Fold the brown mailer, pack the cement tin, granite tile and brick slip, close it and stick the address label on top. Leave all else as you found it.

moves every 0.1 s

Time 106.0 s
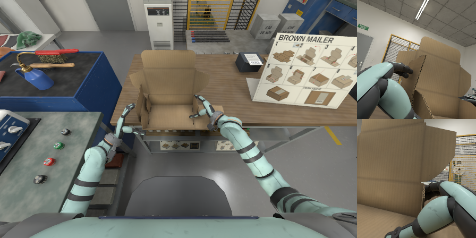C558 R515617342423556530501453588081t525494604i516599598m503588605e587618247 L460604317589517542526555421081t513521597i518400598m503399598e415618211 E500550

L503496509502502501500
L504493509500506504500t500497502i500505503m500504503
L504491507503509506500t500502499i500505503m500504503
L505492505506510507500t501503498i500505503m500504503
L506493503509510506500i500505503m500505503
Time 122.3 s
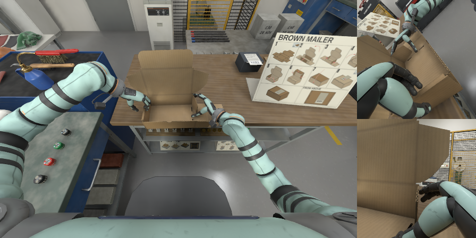C558 R518614343423557527501458591081t518491603i518595601m503590605e587617249 L458603329501600501402501479024t512481604i518441605m504447601e382574278 E500550

R538485504498500499500t494498499i500492504m500500501 Lm500486509
R531487499494500497500t497500500m500498501 Lm500484509
R517488496488500494500t498501501i500500501m500499501 Lm500482509
R508489495485500493500t499503501i500497501m500495500 Lm500481509
R505489494484500492500t500506502i500494502m500495500 Lm500480508
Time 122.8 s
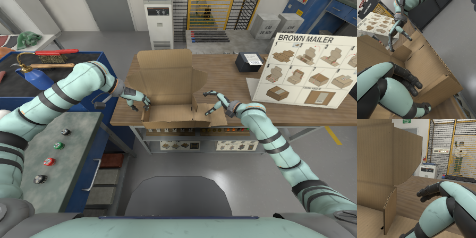C558 R530608341428568515498476597081t512491603i518589604m503587605e601608253 L458602329501600501402501479024t512481604i518441605m504447602e382573278 E500550

R504490494483500492500t500504501i500495501m500495500 Lm500480508
R504490495484499492500t500507501i500493501m500495500 Lm500479508
R503491495491496492500i500494500m500495500 Lm499480507
R501492496499492492500t500505500i500495500m500495500 Lm499480507
R499494496504489491500t500503500i500497500m500496500 Lm499479507
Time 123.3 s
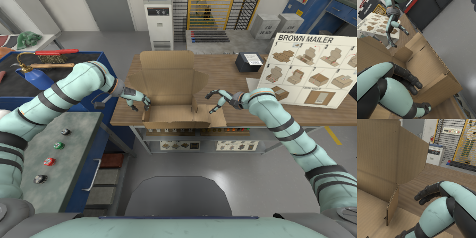C558 R533604338440580499488492599067t513499605i518579605m503579605e608597263 L458602329501600501402501479026t512480604i518441605m504444603e382573278 E500550

R499495496507487491500t500501500i500499500m500499500
R499495497509486492500t500501500i500498500m500498500
R498496497509486492500i500499500m500499500 Lm499479507
R499496496509487492500
R499496496509487492500t500503500i500496500m500496500e502496502
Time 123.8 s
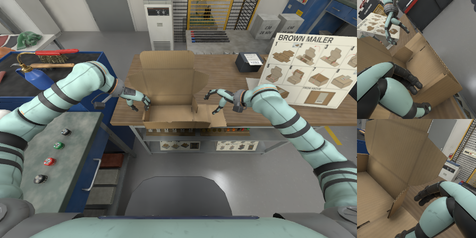C558 R533603335454589500461480590064t513501605i518577605m503577605e612592265 L458602329501600501402502479026t512480604i518441605m504443603e382573278 E500550

R498496497509486492500t500504500
R498496497509486492500i500496500m500496500 Lm499479507
R499496496509487492500t500503500
R499496496509487492500t500500499m500499500
R498496496509487492500t500501500i500498500m500498500 Lm499478507
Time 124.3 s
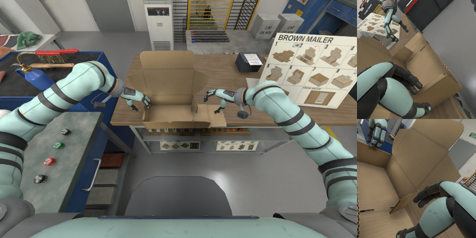C558 R533601333467594506436473572055t513505604i518573605m503573605e613589267 L458602329501600501402502479026t512480604i518441605m503443603e382573278 E500550

R498496496509487492500i500499500m500499500
R498496496509486492500t500501500i500499500
R497496496508486492500t500502500i500498500m500498500
R489496497505486492500t500501500i500499500m500499500
R480497498501485492500t500501500i500499500m500499500 Lm500478506
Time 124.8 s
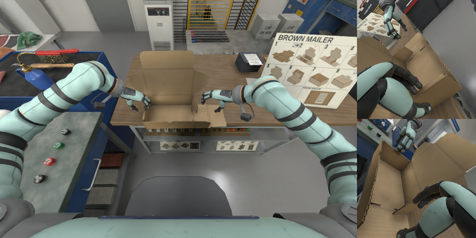C558 R530600331479597513416476548052t513506605i517570605m503571605e613585271 L458602329501600502402502479026t512481604i518441605m503443603e382573278 E500550

R473498499498484492500e482494530 Lm500477506
R469497500497484492500t500501500i500499500
R467497499497484492500t500501500
R467499499497485493500i500502500m500501500 Lm499478506
R468507500497486494500
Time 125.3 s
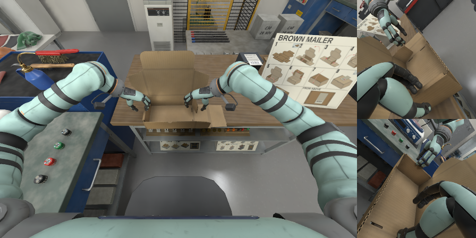C558 R514600330492600503403491521051t513507605i517571605m503571605e601581289 L458602329501600501402502479027t512481604i518440606m504442603e382573278 E500550

R470518501498488494500t500498500i500504500m500503500
R471530502499490495500t500495500i500505500m500505500
R472537503499492496500t500497500i500502500m500502500
R480533503500495498500t500496500i500503500m500503500e476519501
R488524503501498499500e485516497
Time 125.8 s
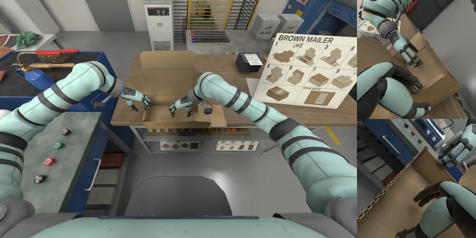C558 R500617330499600500400499506060t513503605i518576605m503576605e585586295 L458602329502600501402502479027t512481604i518440606m504442603e383573278 E500550

R494518502m500502500 Li500501499m498479506
R498514503
R499508502
hold
Rm500502501
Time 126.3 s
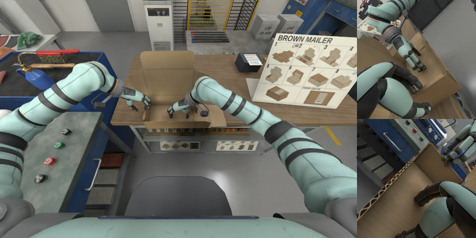C558 R499620332499600501400499506063t513500604i517576605m504575605e582589295 L458602330501600502402502479027t512481604i518441605m503441603e382574279 E500550

R501506502499500500500t500502500m500503501 Lm500480506
hold
Rt499503500i500501500m500504501 Li500500501
R501506501 L498511500m500481507
Rm500505501 L492496501498501500500
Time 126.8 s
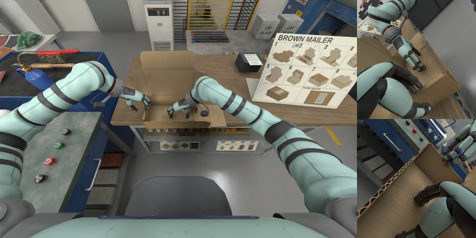C558 R498620331499600501400499506063t513500604i518577605m504575605e582589294 L457602329501600501402502479028t512481604i518440606m503439605e382573278 E500550

Ri500501500 L485482502499502497500m500482506
Rt499504501m499505501 L480481505500502491500m500491502
Rt498504501i500501500m499506501 L477486507502503486500m500510497
Rm498506501 L476491508503503483500m500514497
Rt497505501 L476493509503502482500m500513496
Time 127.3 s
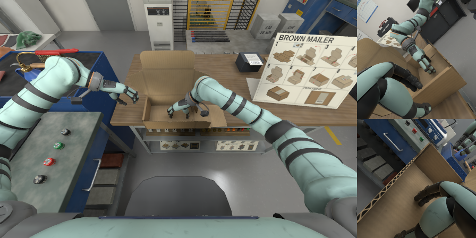C558 R499620331499600501400499505064t514500605i518578605m504575605e583589294 L446594332525597504405525484030t512481604i518441606m503436607e377573270 E500550

Rt497505500m498507501 L476493510502502482500
L477494510502503482500
Rt498503500m499504501 L477494510503503481500
Rt499502500i500499500m500502501 L478494512503502483500
Rt499501500m500501500 L487495521502502490500
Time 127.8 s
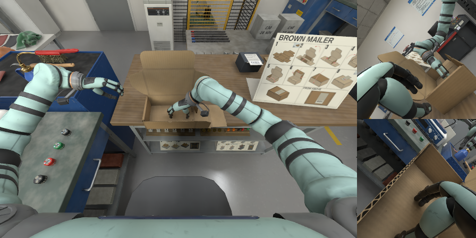C558 R499620331499600501400499505064t514500604i518577605m504575605e583589294 L435590338555583506417556490028t512481604i518441606m503440605e379580266 E500550

L497496531500501496500
Ri500499500 L502496536e522497534
L504496535e525499534
L514495524e521500524
L523496510
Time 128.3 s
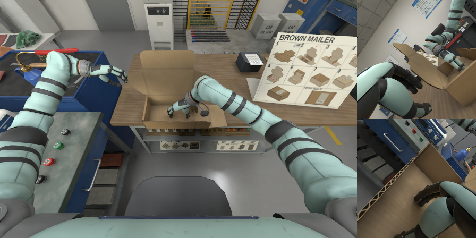C558 R498620330499600500400499505064t514499604i518577605m504575604e583589293 L438588354557582505419557491028t512481604i518441606m503440605e389580281 E500550

L524497495
L520498484
L514498476
L510499471
L514500472
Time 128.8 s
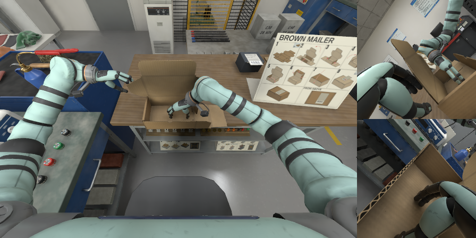C558 R499620330499600500400499505064t514499604i518577605m504575604e583589293 L447588343556582507418557490027t512481604i517443605m503440605e387584274 E500550

L520499476i501498500
L527499483
L531499490i501495500
L532499499
L530500504i500499500
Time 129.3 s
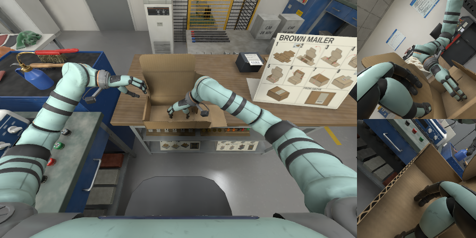C558 R499620331499600500400499505064t514499604i518577605m504575604e583589294 L462588338557582506418557491027t512481604i518439605m503443604e389589273 E500550

L517500495m500496501
L500499481i500501500m500496501
L481499471m500496501
L470499469
L478499481m500499500
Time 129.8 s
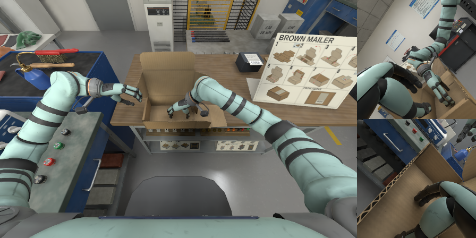C558 R499620331499600501400499505064t514499604i518577605m504575604e583589294 L456588326557582507418557490029t512481604i518440605m503439606e383589264 E500550

L493499494m500501499
hold
Lm500501500
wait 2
L500499500
L499500501
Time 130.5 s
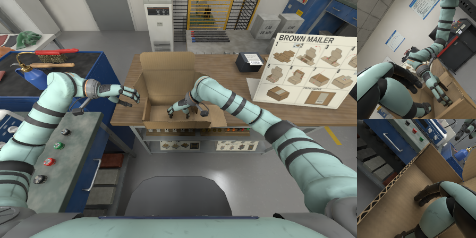C558 R498620331499600500400499506064t514499604i518577605m504575604e583589294 L455588325557582506418557491028t512481604i518440605m503440605e382589262 E500550

hold
hold
hold
R507485497500502501500t499503501m500500501
R513464494500504501500m500498501
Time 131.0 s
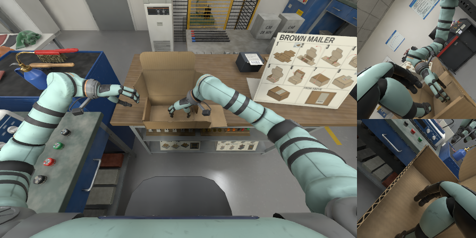C558 R500615329499600500400499508063t513501605i518576605m504576605e585588293 L454588325557582506418557491028t512481604i518440605m503440605e382589261 E500550

R521454494501507503500t500502500i500499500
R528457494501511504500
R532469494501513505500t500503500i500495500m500496500e531491486
R533481497502514506500t500504500m500497500 L502498498500499502500t500504500i500497500m500497500
R533491499502516506500t500504500 L507499499498496507500t500505500i500496500m500496500
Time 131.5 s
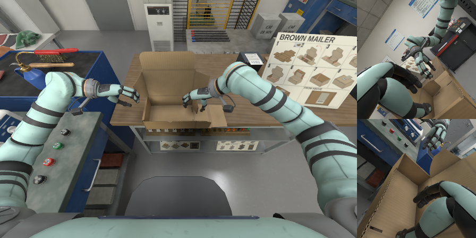C558 R515599328490599505405489530054t513505605i518572605m504571605e601580288 L455588325554584506417555489031t512482604i518438605m503438605e381588261 E500550

R533498500502517506500t500501500i500499500 L513500500496494513500t500503500i500498500m500498500
R533500500503517507500i500499500 L515500499496492515500t500507500i500494500m500494500
R533500499503517507500t499500500i500501500m500502500 L515499498496491515500t500503500i500498500m500498500
R529500499502517507500e517509468 L515499498496492516500t500507500i500493500m500493500
R523500500500516507500t500499500i500502500m500502500e511509473 L514500499496492516500t500502500i500498500m500498500
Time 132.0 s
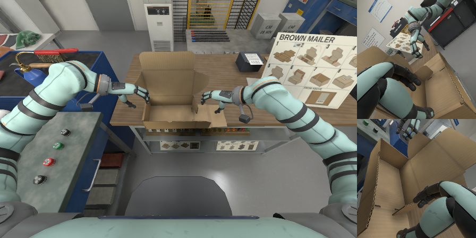C558 R532599329480597514422476558054t512506605i518572605m504572605e614584270 L462589325527596505408527472045t512489604i518432605m503432605e379577269 E500550

R515502502496515508500e505508482 L514500500496491515500t500507500i500493500m500493500
R507503503493514509500t500498500i500502500m500502500 L514500500496492515500t501502500i500498500m500498500
R504503503491513510500t500499500 L514501500496492515500t501507500i500494500m500494500
R504502503491513510500t500498500i500502500m500502500 L516504500497492514500t500510500i500490500m500490500
R504503502492513510500m500502500 L523518502498495508500t500510500m500490500
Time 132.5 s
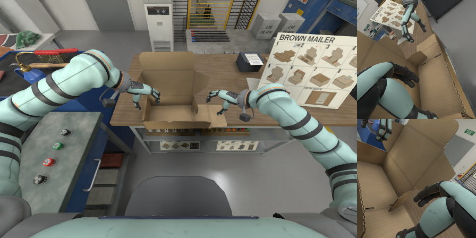C558 R535601330465594507445474580058t513504605i518575605m504575605e616587263 L470592326500600500410500457065t513499604i518422606m503422606e384566283 E500550

R504503501492513510500t500498500i500502500m500502500 L528534504
R503502501492513510500 L520545503e520537502
R503502502492513510500t500498500i500502500m500502500 L509549502e513538491
R503503502491513510500i500502500 L502542500
R503502502492514510500t500497500i500502500m500502500 L500532499
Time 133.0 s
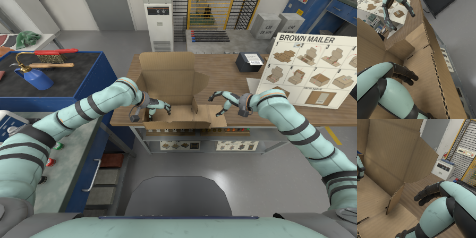C558 R537603332449586503472481594063t512501605i518577605m504577605e615592258 L477615327499600499410499457073t513504604i518419605m503418605e393581284 E500550

R503503501492514510500t500498500i500502500m500502500 L500524499501500500500
R504503501492513510500t500498500i500502500m500502500 L500517499
R504504501492512510500 L499508499
R503508501492510511500t500499500i500501500m500501500e492514490
R502514500494505514500m500501500
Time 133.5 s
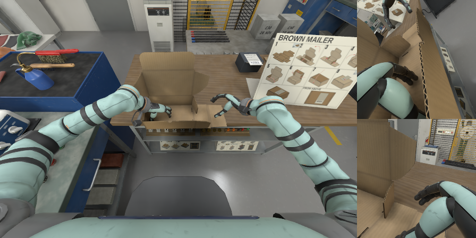C558 R538606333432574503496493600068t512499605i518580605m504579605e612598254 L477620328501600501410501457073t513504604i518418605m503418604e394586282 E500550

R502519498495501517500t500499500i500501500m500501500 Li499500500
R502522496496500518500m500501500 Lm501499502
R502520496497500517500
R501512497498500510500
hold
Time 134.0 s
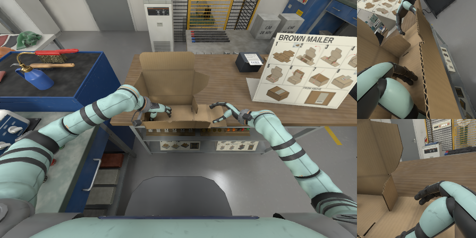C558 R539615332416554499497498600070t512498605i518580605m504580605e609604244 L477620328501600501410501457073t513504604i517418605m503418604e394586282 E500550

Lm501499502
R500499500500500500500
L499507499
Lm500498502
R500499497500501500500 Li501500500m500498503
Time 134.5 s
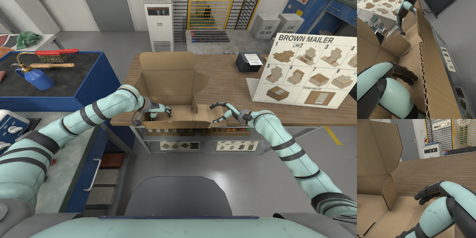C558 R539615331415553499498498600070t512498605i518580605m504580605e609604244 L477620328501600501410502457073t513504604i517418605m504418605e394586282 E500550

R500501482500505500500
R500504469500509500500e492511459 Lt499499501
R492503475500511499500 Lm500497502
R483500489500511499500
R479500497500510500500 Lm501497502
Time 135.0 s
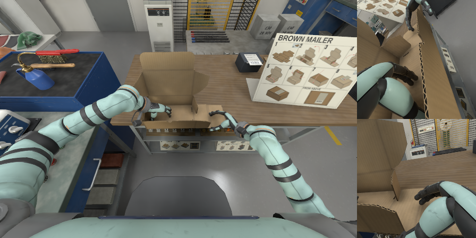C558 R534616322417554514516498599070t512498605i518580605m504580605e601612230 L477620329502600502410502457072t512503605i518418605m503418606e394586282 E500550

R480499502500510499500
R488498510500507499500 Lt500499500i500502500m500500501
R496498517500503500500 Lt500493501i499506501m500502500
R498498521 Lt500487502i499509502m500505500
R496498522500499500500 Lt501488501i500507501
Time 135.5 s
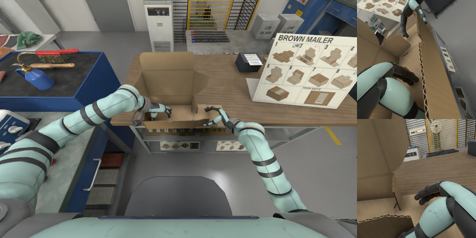C558 R529616330419554521523498597072t512496604i518580605m504580605e590618234 L477620329501600501410501457068t512501606i517422606m503419605e394586282 E500550

R489498520500495500500 Lt501491501i500504501m500504501
R481498517501490500500t501503500
R478498510501486501500t501504500 Li500503500m500503500
R478498503501485501500 Lt501495500i500502500
R474498500501489500500t502502500
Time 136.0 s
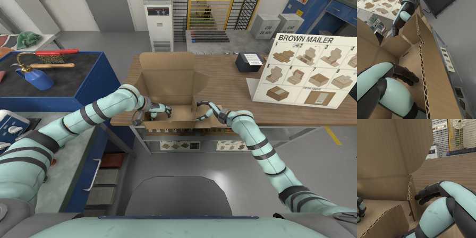C558 R519616335416554503502497600068t512499604i518580605m504580605e593614249 L477620328501600501410501457066t512500605i517423606m503419605e394585282 E500550

R469498499501494500500 Lt500496500i500501500m500502500
R465499498 Lt500497500i500499500m500501500
R465499497t502500501 Lt500499500i500498500m500500501
R478499498t502499501
R493499499500500500500 Lt500501500i500498500m500500501
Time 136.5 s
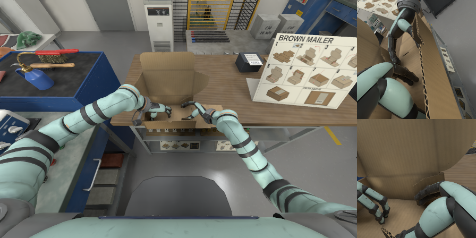C558 R504616334416554501498496600068t513500605i518580606m503580605e583618254 L478620328501600500410501457066t512499605i517422606m503419605e394585282 E500550

R500499500t501498500
R504499500 Lt500502500i500497500
R517499501t500497500
R531499503t500497499m500501500e524492495 Li500497499
R538499503e528489494 Lt500503499
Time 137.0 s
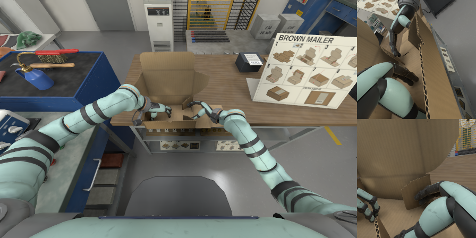C558 R514615334416554501498496600070t514498605i518580606m504581605e589616252 L478620328501600501410501457067t512500605i517421606m503419605e394585282 E500550

R539499503t499499500e529487493 Lm500499500
R538499505t499500500i500499500
R535499506t499501500i500501500 L498507499
R521499504i500501500
hold
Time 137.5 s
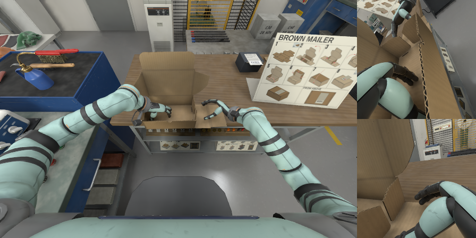C558 R530615337415553501498496600070t513498605i518581606m504581605e602608250 L477620328501600501410501457068t512500605i517420605m503419604e394585282 E500550

hold
R499499500
hold
R502499499503498499500t500501500
R506498496509494497500t500507501i500496501m500498500
R509498495513490495500t500501500i499500500m500499500 Lm500499501
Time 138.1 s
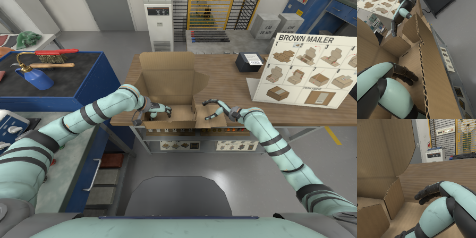C558 R531615336417555501494490599068t513500605i518580606m504580605e604607249 L478620328501600500410501457068t512500605i517420605m503419604e394585282 E500550

R509497495514489495500t500508501i500495501m500497500
R510497495515490495500t500499499i500501499m500499500
R510497494515489495500t500501500i501500500m500499500e502500494
R509498494514489495500t500510500i500494500m500495500
R509498494514489495500t500499500i500498500m500499500
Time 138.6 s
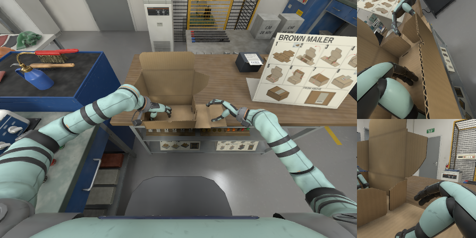C558 R537614333422563501472465589060t513505605i518577606m504577605e607605246 L477620328501600501410501457068t512500605i517420605m503419604e394585282 E500550

R509497494515489495500t500505500i500497500m500498500
R509497494515490495500t500495499i500502499m500501500
R510498494514490495500t500497500m500499500
R510498494514489494500t500497500i500500499
R509498494515489494500t500501500i500499500
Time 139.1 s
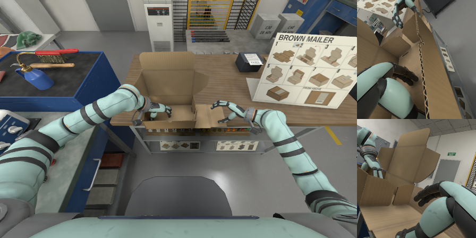C558 R543614329428570504451446568060t513504605i518576605m504576605e607606244 L477620328501600501410501457068t512500605i517420605m503419604e394585282 E500550

R509498495514489495500t500508500i500495501m500498500
R509497494514489495500t500501500i500498501
R509497494514489495500t500505500i500494500m500497500
R509498494514489495500t500498500i500500499m500499500
R510498494515490495500t500503500i500499500m500498500
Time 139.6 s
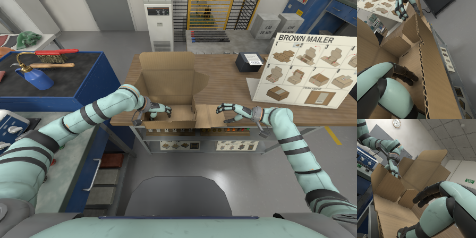C558 R548613326434574511434436539051t513508605i518570605m504573605e607606245 L477620328501600501410501457068t512500605i517420605m503419604e394585282 E500550

R511499493514490495500t500498500i500502500m500499500
R514501491512491495500
R522507488508493496500
R533515482504497498500
R532522481
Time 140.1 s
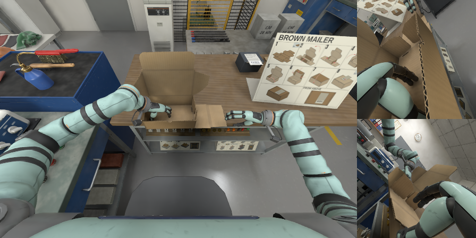C558 R560617320437576517426435517053t513507605i518572605m504572606e610604240 L478620328501600501410501457068t512500604i517420605m503419604e394585282 E500550

R520527488
R506529495
R496527498
R488518500
R479504502
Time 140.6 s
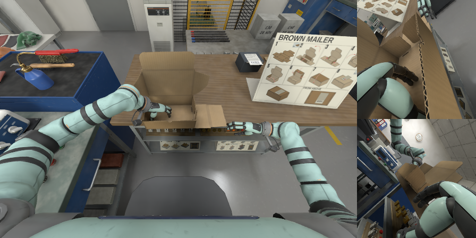C558 R563631317437576517426435517053t513507605i518572605m504572606e606608237 L477620328501600501410501457068t512500604i517420605m503419604e394585282 E500550

R478489505
R484476508m500506501 Li501497500
R487466509500499499500m500513502
R485463507499498499500m500516502
R482465505499498499500m500515501
